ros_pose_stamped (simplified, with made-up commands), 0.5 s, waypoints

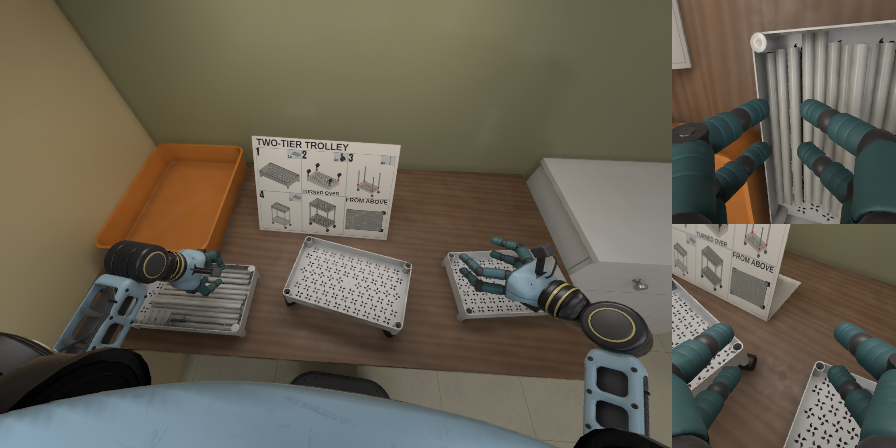R 417 -260 244, 71 49 -50, 57 -82 1, 70, tips 19 -43 131, 19 43 131, -19 43 131, -19 -43 131. L 343 352 134, 33 -8 -94, -94 0 -33, 20, tips 19 19 131, 19 -18 131, -19 -18 131, -19 18 131. Base. Head 8 56. Camera 121 10 749, 55 8 -83, 14 -99 0
right_pose: {position: {x: 0.4171, y: -0.2598, z: 0.2444}, orientation: {x: -0.825, y: -0.262, z: -0.478, w: 0.148}}
right_gripper: {position: 0.0699}
right_thumb: {thumb_x: 0.0190, thumb_y: -0.0430, thumb_z: 0.1307}
right_index: {index_x: 0.0186, index_y: 0.0431, index_z: 0.1312}
right_middle: {middle_x: -0.0186, middle_y: 0.0426, middle_z: 0.1312}
right_ring: {ring_x: -0.0186, ring_y: -0.0426, ring_z: 0.1312}
left_pose: {position: {x: 0.3428, y: 0.3516, z: 0.1338}, orientation: {x: -0.693, y: 0.700, z: -0.146, w: 0.090}}
left_gripper: {position: 0.0203}
left_thumb: {thumb_x: 0.0185, thumb_y: 0.0185, thumb_z: 0.1309}
left_index: {index_x: 0.0186, index_y: -0.0180, index_z: 0.1310}
left_middle: {middle_x: -0.0186, middle_y: -0.0185, middle_z: 0.1311}
left_ring: {ring_x: -0.0186, ring_y: 0.0184, ring_z: 0.1308}
base: {forward: 0.0000, left: 0.0000, turn_left: 0.000}
head: {pan: 0.140, tilt: 0.977}

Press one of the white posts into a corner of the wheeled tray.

right_pose: {position: {x: 0.4174, y: -0.2601, z: 0.2441}, orientation: {x: -0.826, y: -0.262, z: -0.478, w: 0.148}}
right_gripper: {position: 0.0698}
right_thumb: {thumb_x: 0.0190, thumb_y: -0.0432, thumb_z: 0.1307}
right_index: {index_x: 0.0186, index_y: 0.0432, index_z: 0.1307}
right_middle: {middle_x: -0.0186, middle_y: 0.0427, middle_z: 0.1310}
right_ring: {ring_x: -0.0186, ring_y: -0.0429, ring_z: 0.1312}
left_pose: {position: {x: 0.2882, y: 0.4081, z: 0.1186}, orientation: {x: -0.730, y: 0.684, z: 0.000, w: 0.004}}
left_gripper: {position: 0.0204}
left_thumb: {thumb_x: 0.0185, thumb_y: 0.0187, thumb_z: 0.1309}
left_index: {index_x: 0.0186, index_y: -0.0180, index_z: 0.1309}
left_ring: {ring_x: -0.0186, ring_y: 0.0185, ring_z: 0.1307}
